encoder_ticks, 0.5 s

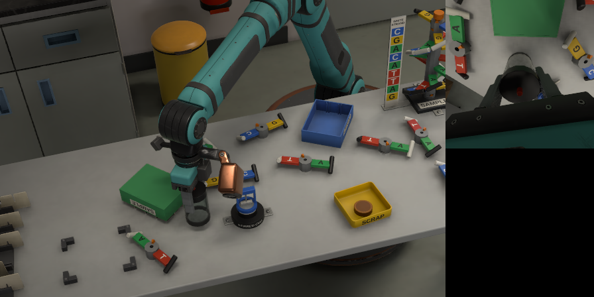R joints 20 23 75 0 82 -100, 843 -278 86, 0 0 -100, -99 16 0, 58. Camera 1972 111 1253, -73 -20 -65, -19 98 -9
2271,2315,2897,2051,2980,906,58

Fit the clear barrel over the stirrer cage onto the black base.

2267,2310,2839,2046,3040,654,48
